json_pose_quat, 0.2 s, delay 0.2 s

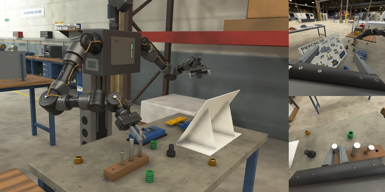R 587 -378 118, 80 -4 -60, -5 -100 0, 15. L 513 308 326, 51 -85 -16, -85 -47 -22, 110. Camera 1187 -1156 506, -59 78 -21, 79 61 4
{"right": {"position": [0.587, -0.378, 0.118], "rotation": [0.010, 0.895, -0.022, 0.446], "gripper": 0.015}, "left": {"position": [0.513, 0.308, 0.326], "rotation": [0.255, 0.615, -0.447, 0.597], "gripper": 0.110}}

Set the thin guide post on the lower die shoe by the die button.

{"right": {"position": [0.570, -0.339, 0.161], "rotation": [-0.009, 0.895, 0.017, 0.446], "gripper": 0.007}, "left": {"position": [0.512, 0.308, 0.326], "rotation": [0.254, 0.616, -0.446, 0.597]}}
